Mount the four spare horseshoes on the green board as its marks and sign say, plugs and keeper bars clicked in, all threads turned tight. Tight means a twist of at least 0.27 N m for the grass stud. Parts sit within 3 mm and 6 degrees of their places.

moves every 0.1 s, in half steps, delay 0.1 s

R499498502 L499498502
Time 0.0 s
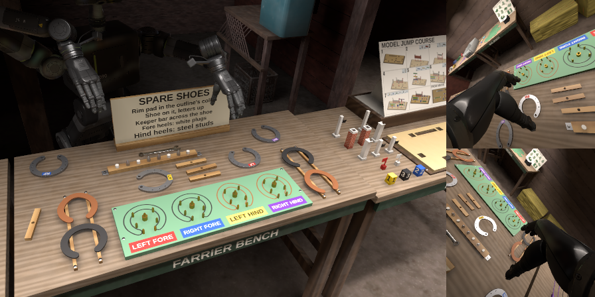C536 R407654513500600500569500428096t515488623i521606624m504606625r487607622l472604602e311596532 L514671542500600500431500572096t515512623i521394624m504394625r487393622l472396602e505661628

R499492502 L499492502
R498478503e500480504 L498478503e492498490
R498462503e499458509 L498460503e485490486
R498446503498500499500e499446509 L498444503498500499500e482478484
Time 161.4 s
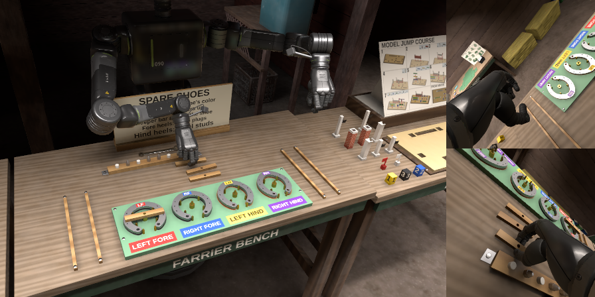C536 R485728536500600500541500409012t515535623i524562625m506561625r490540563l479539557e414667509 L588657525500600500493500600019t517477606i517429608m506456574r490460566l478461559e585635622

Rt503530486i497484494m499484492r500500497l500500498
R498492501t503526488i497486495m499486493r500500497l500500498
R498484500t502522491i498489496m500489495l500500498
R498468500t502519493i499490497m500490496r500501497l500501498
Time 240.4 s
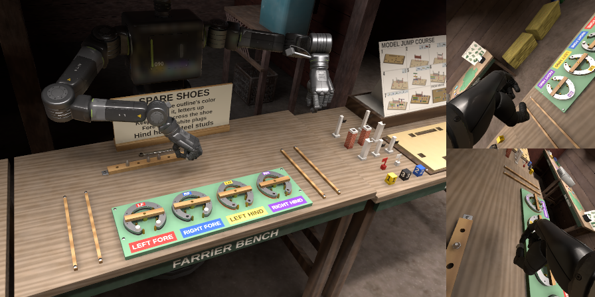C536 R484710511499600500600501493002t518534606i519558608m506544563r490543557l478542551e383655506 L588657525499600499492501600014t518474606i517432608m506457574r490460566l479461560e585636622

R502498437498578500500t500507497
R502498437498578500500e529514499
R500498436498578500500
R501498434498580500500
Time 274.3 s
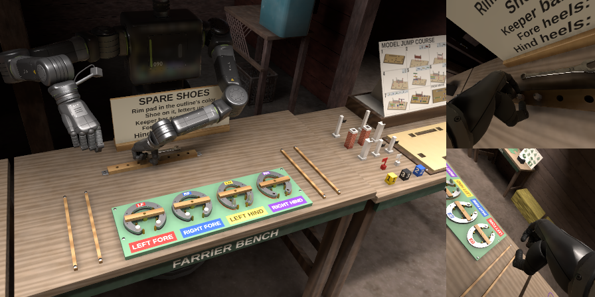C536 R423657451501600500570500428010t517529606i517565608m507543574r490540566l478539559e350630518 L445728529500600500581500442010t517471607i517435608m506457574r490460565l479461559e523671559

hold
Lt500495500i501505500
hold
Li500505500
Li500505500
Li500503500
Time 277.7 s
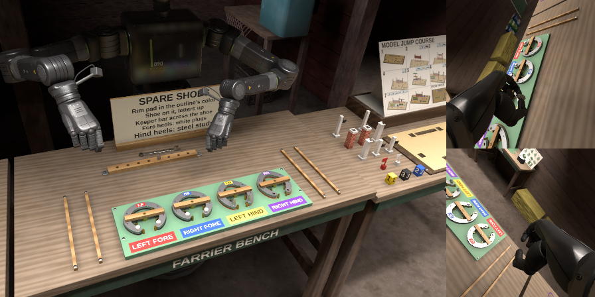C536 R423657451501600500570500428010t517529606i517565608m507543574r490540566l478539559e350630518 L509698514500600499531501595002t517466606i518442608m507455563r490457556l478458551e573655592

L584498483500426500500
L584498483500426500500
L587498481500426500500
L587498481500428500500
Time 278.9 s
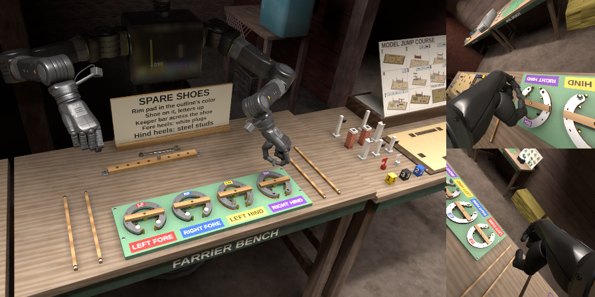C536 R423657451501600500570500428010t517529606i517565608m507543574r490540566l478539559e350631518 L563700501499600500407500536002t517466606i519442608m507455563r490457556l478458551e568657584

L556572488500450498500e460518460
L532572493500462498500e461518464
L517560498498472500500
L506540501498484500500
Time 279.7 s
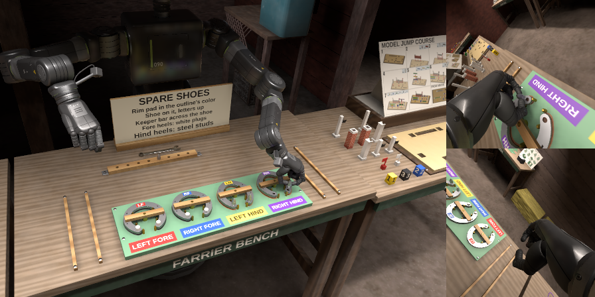C536 R423657451501600500570500428010t517529606i517565608m507543574r490540566l478539559e350631518 L576719497500600499400500492002t517466606i519442608m507455563r490457556l478458551e558663575

hold
L501500502
L501508502
L500518500
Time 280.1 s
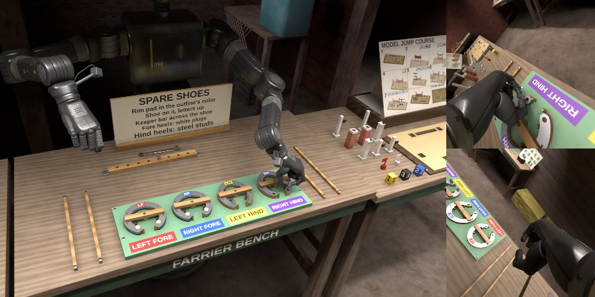C536 R423657451501600500570500428010t517529606i517565608m507543574r490540566l478539559e350631518 L576719497500600500400500492002t518466606i519443608m507455563r490457556l478458551e558663575

L500522500
L502518500500500498500
L501510502
L501510504500502500500
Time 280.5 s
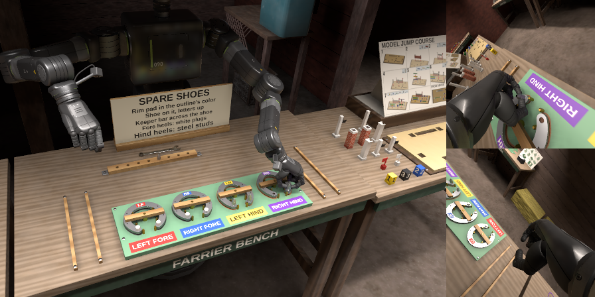C536 R423657451501600500570500428010t517529606i517565608m507543574r490540566l478539559e350631518 L576723497500600500400500492002t518466606i519443607m507455563r490457556l478458551e556664574

L501508502500514502500
L501506502501528502500
L501500502500536500500
L501500502500538500500
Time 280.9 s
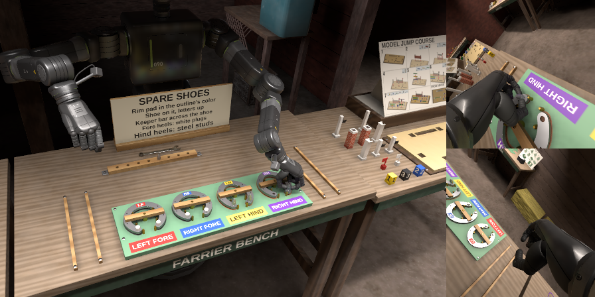C536 R423657451501600500570500428010t517529606i517565608m507543574r490540566l478539559e350631518 L576724497500600500400500501003t519466606i519443607m507455563r490457556l478458551e558665576

L501498502500538500500
L500496502500538500500
L500492502500538500500e526488529
L500490502500536500500
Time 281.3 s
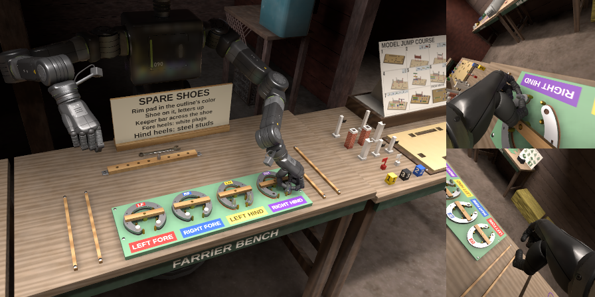C536 R423657451501600500570500428010t517529606i517565608m507543574r490540566l478539559e350631518 L577724497500600500404500527003t519466607i519443607m507455563r490457556l478458551e563665582

L501488502500524502500
hold
hold
Lt500493496
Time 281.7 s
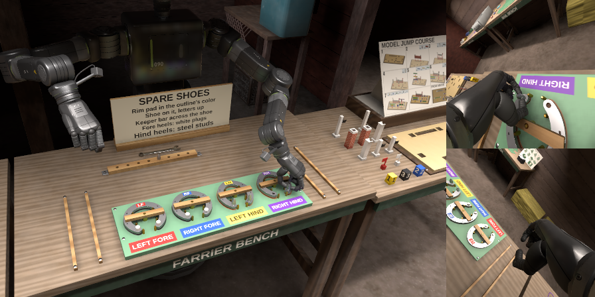C536 R423657451500600500570500428010t517529606i517565608m507543574r490540566l478539559e350630518 L577723497500600500410499543003t519466607i519443608m507455563r490457556l478458551e566663586

hold
Lt500496498i500504498
Lt500500501i500501500
Lt500501500i500499500
Lt500502500i500498500
Lt500502499i500498499
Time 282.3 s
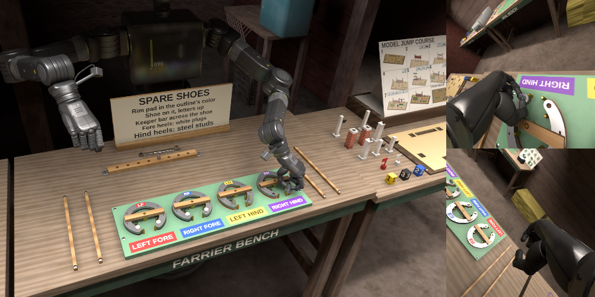C536 R423657451501600500570500428010t517529606i517565608m507543574r490540566l478539559e350630518 L577722497500600500410500543004t519468608i519442608m507455563r490457556l478458551e567663586

Lt500503499i500497499
Li499495499m500501504r500502504l501502502
Lt499501499i499496500m500501506l500501503
Lm500500506r500502507l501502506
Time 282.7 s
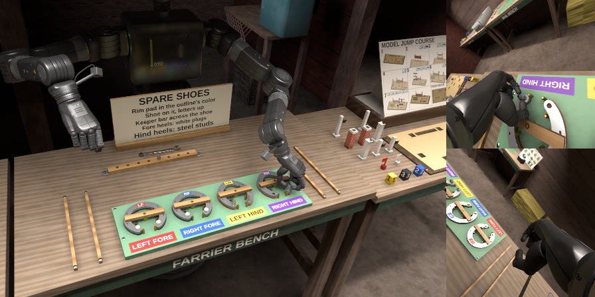C536 R423657451501600500570500428010t517529606i517565608m507543574r490540566l478539559e350630518 L577722497500600500410500543009t519471607i519438607m507455564r490457557l478458551e567663586

Lm500500506l500501504
L499492504m500501505r500500504
L500482502r500500502l500500502
L497466503500504500500m500500502r500500502
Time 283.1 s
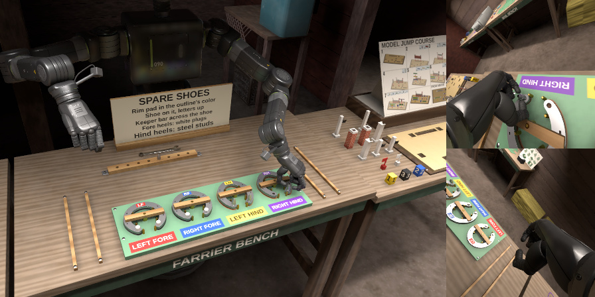C536 R423657451501600500570500428010t517529606i517565608m507543574r490540566l478539559e350630518 L577722497500600500410500543010t518471606i518436607m507456572r490459564l478460557e567663586

L488450506500510500500
L468444513500518500500r500500501l500500501
L440448521500528500500
L411462531500538500500e520488527
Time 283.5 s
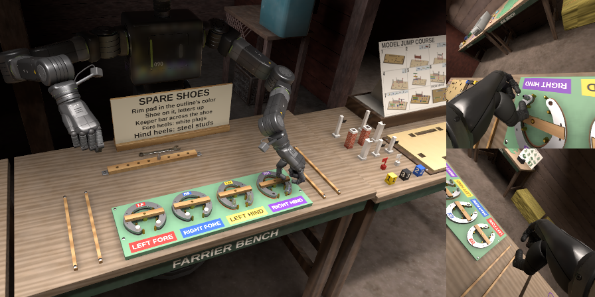C536 R423657451501600500570500428010t517529606i517565608m507543574r490540566l478539559e350630518 L574714497500600500413500549010t518471606i518436608m507456574r490459565l478460558e569660588

L385472537500550500500l501500501e518492529
L371484542500560500500e514498526
L369494543500566500500e511502523
L373498542501568502500
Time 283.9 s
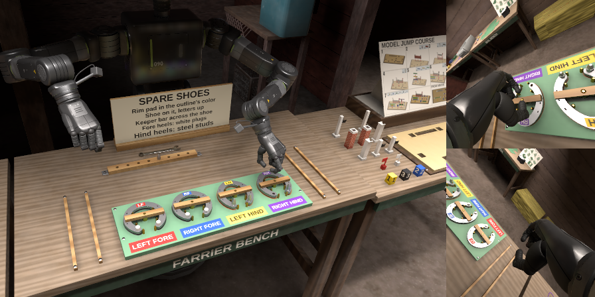C536 R423657451501600500570500428010t517529606i517565608m507543574r490540566l478539559e350630518 L553708504501600500433501574010t518471606i518436608m507456574r490459566l479461559e573659593

L376498541501572502500
L378498539500574502500
L378500537500574502500
L380500538500574502500e493498486
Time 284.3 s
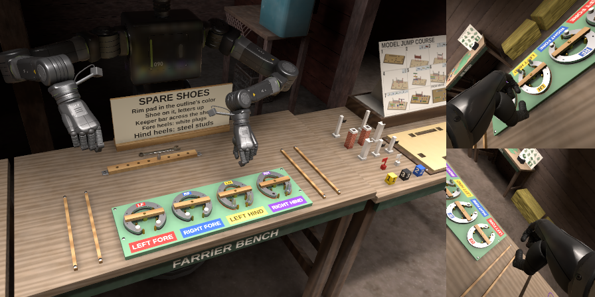C536 R423657451501600500570500428010t517529606i517565608m507543574r490540566l478539559e350631518 L527707512501600500476500597010t518471606i518436608m507456574r490459566l479460560e574659596

L380500538502572500500e491494475
L380498540502574500500
L378498539500574502500
L378498539500572502500
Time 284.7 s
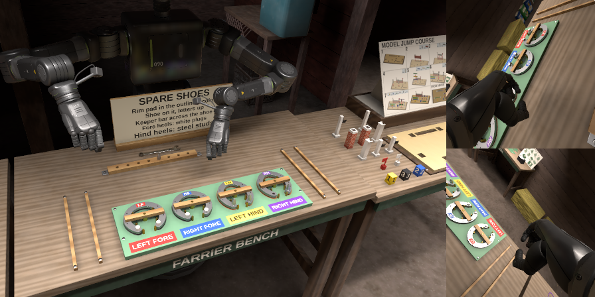C536 R423657451501600500570500428010t517529606i517565608m507543574r490540566l478539559e350631518 L503708519501600500526500597010t518471606i518436608m507456574r490459566l479460560e572659592

L376498541500568502500
L373502542500566500500
L371510542500564500500e441504429
L380524538500556502500e435510434
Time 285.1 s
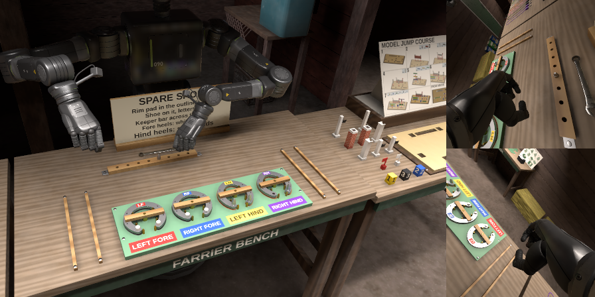C536 R423657451501600500570500428010t517529606i517565608m507543574r490540566l478539559e350631518 L478708527501600500568500573010t518471606i518436608m507456574r490459566l479460560e564660581

L400536532500544502500
L430546527500532502500
L459548517500522500500
L484538509500514500500
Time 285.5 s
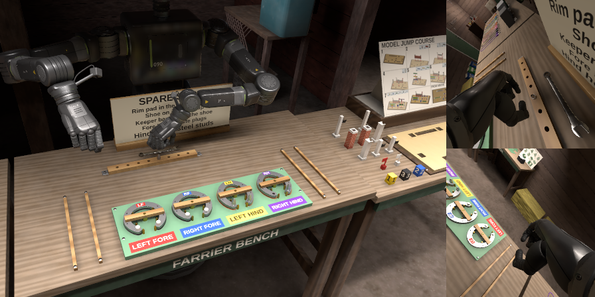C536 R423657451501600500570500428010t517529606i517565608m507543574r490540566l478539559e350631518 L457715533500600500589500547010t518471606i518436608m507456574r490459566l479460560e553663570

hold
hold
hold
L501506502
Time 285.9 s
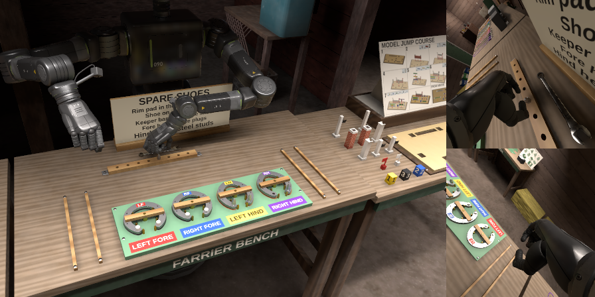C536 R423657451501600500570500428010t517529606i517565608m507543574r490540566l478539559e351631518 L455720534500600500591500541010t518471606i518436608m507456574r490459566l479460560e550665569

L501514502
L503522503
L503524503501500502500
L503524503
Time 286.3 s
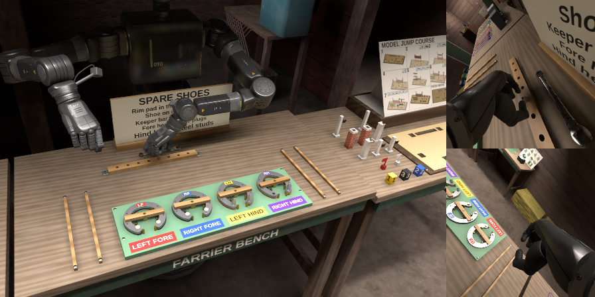C536 R423657451501600500570500428010t517529606i517565608m507543574r490540566l478539559e350631518 L455723534500600500591500541010t518471606i518436608m507456574r490459566l479460560e550667570

L501524502
L501520502
L499512504
L500504502
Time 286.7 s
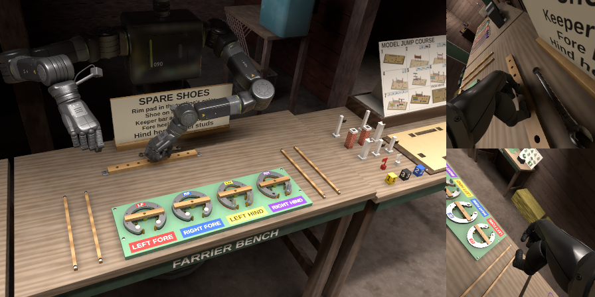C536 R423657451501600500570500428010t517529606i517565608m507543574r490540566l478539559e350631518 L455728534499600501591500541010t518471606i518436608m507456574r490459566l479460560e550669571

hold
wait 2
L501498502t499495500i500505500
hold
Lt500496500i501505500
